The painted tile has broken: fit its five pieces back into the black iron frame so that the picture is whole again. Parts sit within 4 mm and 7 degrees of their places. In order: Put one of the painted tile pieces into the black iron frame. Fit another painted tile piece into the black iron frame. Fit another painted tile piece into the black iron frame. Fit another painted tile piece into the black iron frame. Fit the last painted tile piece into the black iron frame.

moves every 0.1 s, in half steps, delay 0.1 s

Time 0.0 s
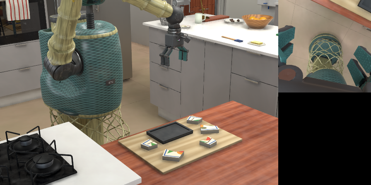C520 R540637710500600500425500434112e435530676

hold
R504500488
R509500469500502500500
R517502444
R525506421500504500500e505520464
R529512403500506500500e509528455
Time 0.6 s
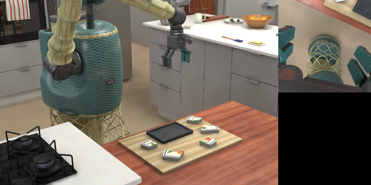C520 R542637701500600500424500435112e435532674

R532518393500504500500e512532454
R533524391498504499500e516534455
R535530392498506499500e520536456
R535538392498506499500e524540458
R531546395498506499463e525544459
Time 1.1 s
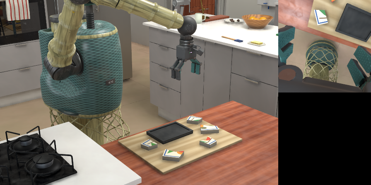C520 R552645669499600501420500440112e440544658

R530552396498506499500
R530556401498506499500
R530564405498504499500e532552463
R529570407498504499500e532558460
R527576411498506499500e534560464
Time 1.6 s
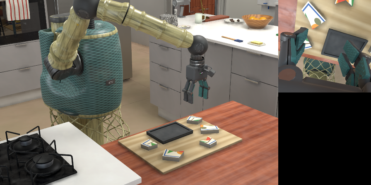C520 R559659644499600500418499443075e447555649

R527578415498506499500e535560466
R526578423498504499500e534560468
R522578430e532560472
R518568446e527554478
R514554460
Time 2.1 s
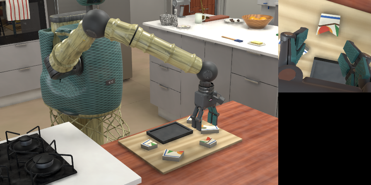C520 R565681622498600501416499446075e456572639

R508534475499502497500
R505518487
R503508495
R503502499
hold
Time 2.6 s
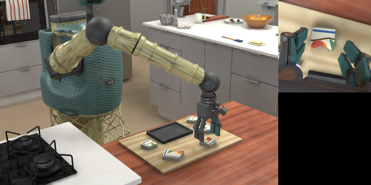C520 R567688617500600500415500447075e459579636

hold
hold
R500502500
R502508501
R501516503499498502500
R501522503
